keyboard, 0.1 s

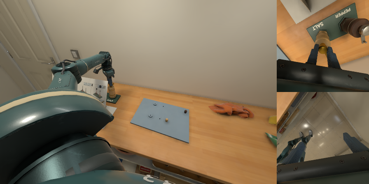R 636 192 -239, 0 100 0, 68 0 -73, 110. L -218 416 662, 0 100 1, -56 -1 83, 24. Base. Head 47 37. Camera 1445, 0 60 80, 100 0 0

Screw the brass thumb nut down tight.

L> f1 e11 x8
